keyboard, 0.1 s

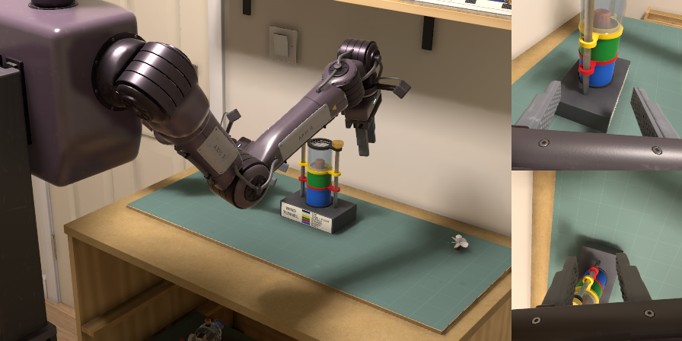R 236 671 1664, 16 97 20, -36 24 -90, 40. L 51 802 1805, 89 31 -33, -35 0 -94, 74. Base. Camera 910, 0 40 92, 100 0 0

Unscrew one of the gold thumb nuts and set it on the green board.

-
